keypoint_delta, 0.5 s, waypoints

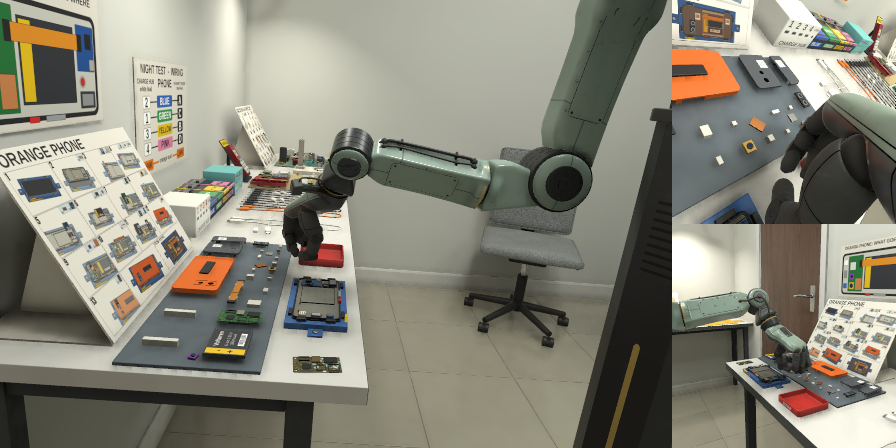R -46 334 902, -1 100 -1, -52 1 85, 1, tips 22 41 129, 25 71 131, 8 52 89, -13 48 80. Base. Camera 376, 2 27 96, 100 -8 0

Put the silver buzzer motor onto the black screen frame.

R479497541511500507487500493t500500500i500500500m500500500r500500500 B500500500
